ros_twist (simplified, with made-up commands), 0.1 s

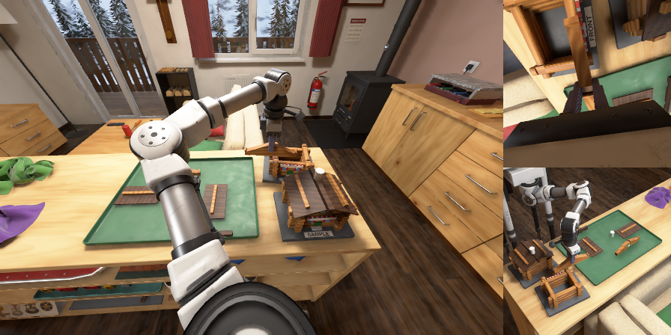R 780 -84 163, -1 0 -100, -100 8 1, 20. Base. Camera 254 -1 530, 74 -1 -67, -2 -100 0

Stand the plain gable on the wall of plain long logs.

twist: {linear: {x: 0.173, y: -0.188, z: 0.034}, angular: {x: 0.00, y: 0.00, z: -0.09}}
gripper: {position: 0.011}
cmd_vel: {linear: {x: 0.000, y: 0.000}, angular: {z: 0.00}}
